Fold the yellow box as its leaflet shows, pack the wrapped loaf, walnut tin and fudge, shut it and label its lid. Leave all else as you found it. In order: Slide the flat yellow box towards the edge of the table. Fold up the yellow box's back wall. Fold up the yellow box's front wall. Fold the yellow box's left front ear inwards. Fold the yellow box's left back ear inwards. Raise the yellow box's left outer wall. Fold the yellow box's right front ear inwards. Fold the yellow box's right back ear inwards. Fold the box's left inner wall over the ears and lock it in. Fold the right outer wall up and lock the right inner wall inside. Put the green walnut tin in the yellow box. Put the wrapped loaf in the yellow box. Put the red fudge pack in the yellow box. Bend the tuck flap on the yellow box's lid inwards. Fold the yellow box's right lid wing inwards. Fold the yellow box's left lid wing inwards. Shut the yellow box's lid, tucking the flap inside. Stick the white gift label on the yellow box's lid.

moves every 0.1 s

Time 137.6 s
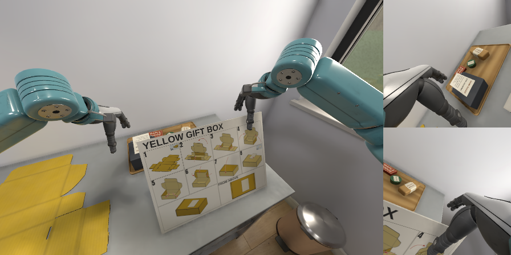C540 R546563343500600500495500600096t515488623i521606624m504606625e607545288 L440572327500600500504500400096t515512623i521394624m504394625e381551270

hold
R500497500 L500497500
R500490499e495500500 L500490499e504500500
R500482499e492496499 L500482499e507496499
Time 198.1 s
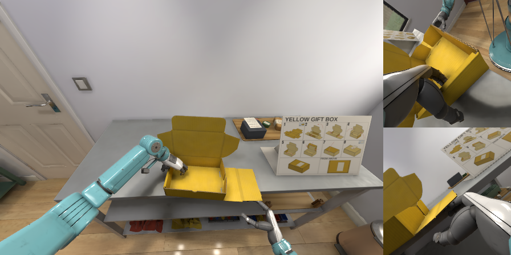C540 R557651300418512556555490583057t515511624i521583625m504583625e562610200 L477642337481596519402480505078t515501624i521409625m504406625e422595275

R472480506508494493500
R482479506514490487500 Li500495500
R489482507520487483500 L497510500i501494500
R494484510523484481500 Li501493500
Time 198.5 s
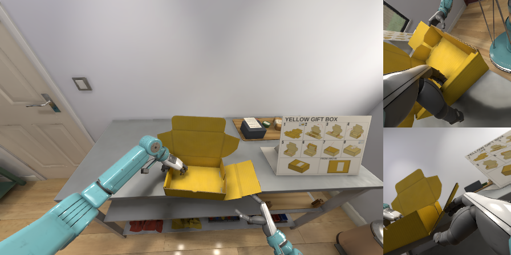C540 R550643302413517547538462584057t515511624i521583625m504583625e563610201 L477642337482596519402481505078t515501624i520409625m504406625e422595275

R496486511523484480500 Li501492500
R497486513523484480500e532505527
R497486515524484480500e534503530 Li501491499
R497487517524484480500i501502500e529502533 Li501491499
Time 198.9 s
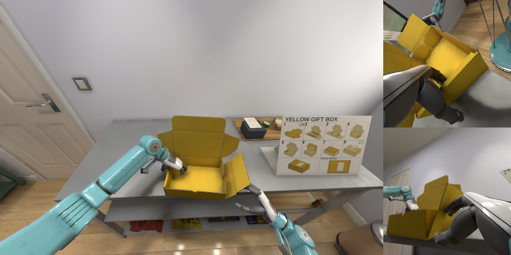C540 R549638307411530534503428570056t515511624i521581625m504583625e574612213 L477642337482597519402481505078t515501624i521409626m504406625e422595275

R496487519523484480500e522502535
R494486520523484480500i501503500e520500537 Li501490499
R493486522523484480500i501504500
R492486524523484480500 Li501489498
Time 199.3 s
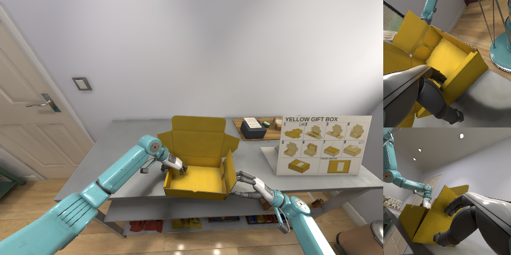C540 R546632315415545527466414538057t515511624i522582625m504583625e583612228 L477642337482597519402481505078t515501624i521408626m504406625e422595275

R490487525522484481500
R488487527521484482500i500503500
R485487527519486482500 Li501488497
R480490521515491481500
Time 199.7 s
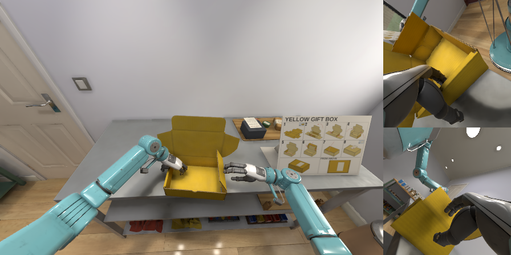C540 R541627325424560525439421502057t515511624i522582625m504583625e588609246 L476642337482596519402481505078t515501624i521408626m504406625e422595275

R475496515511497479500
R473503509506502474500 Li502487498
R475507505503506472500i499502501
R485505503502506481500i499500501 Li502487498
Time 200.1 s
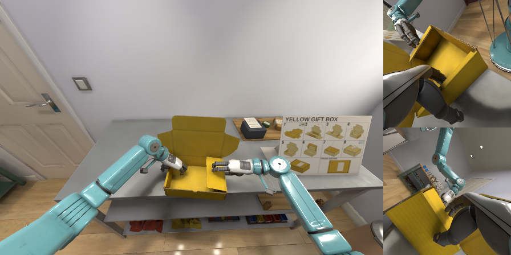C540 R532629328450580533415448499059t515510624i521586626m504583625e590608248 L477642337482596519402481505079t515501624i521407626m504406625e422595275

hold
R500502501t500502500i500502500
Rt500506500i500498500m500498500
Rt500508500i500497500
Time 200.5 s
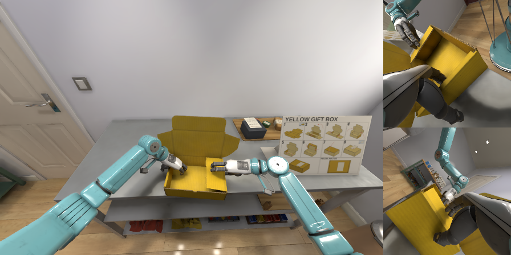C540 R532629328453581534413450500058t515511624i521587626m504582625e590608247 L476642337482596519402481505079t515501624i521406626m504406625e422595275

R500504502499500496500 L500511499t500493500i500501499m501505500
R499509504498501490500i500496500m500499500 Li500503500
R499513505497502485500m500498500 L500507500500500503500t500494500i500505500m500505500
R500515506496502483500t501505500i500495500 L497500501500500501500t500494500i500507500m500505500
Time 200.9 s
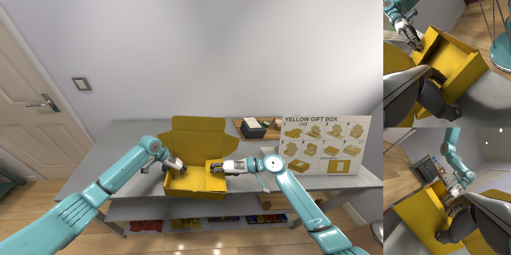C540 R532633329467589532407464503052t515516624i521585626m504580625e591607249 L477642337482597519402481505068t515494624i521410625m504411625e422595275

R500513507496501482500t500505499m500497499 L496497501502501498500t500494500m500505500
R500512506496501482500t500504499i500495499m500497499 L497497501506502494500t500495500i500506500m500505500
R501512504496502481500t500504500m500496500 L498500500508503492500t500495500i500506500m500505500
R501512504496504481500t500503500i500496500m500496500 L497502500508503491500t500496500i500505500m500505500
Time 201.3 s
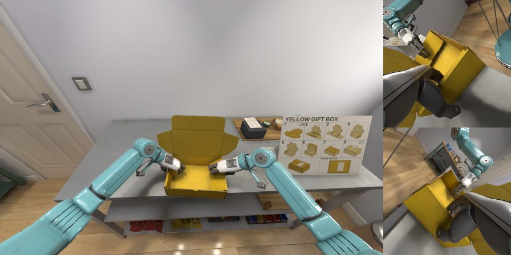C540 R534638331492596527401490506042t515521624i521580625m504577625e591604256 L476641337491596527401489507054t515487624i521419625m504418625e419597271

R500511504496504482500t500503500i500497500 L497503501508503490500t500496500i500505500m500505500
R499510503496504483500t500503500i500496500m500496500 L497503501508504490500t500496500i500505500m500505500
R500509503497504486500t500504500 L498503500508504490500t500496500i500505500m500505500
R501508503498502491500i500497500m500497500 L497502500508503490500t500496500i500504500m500505500
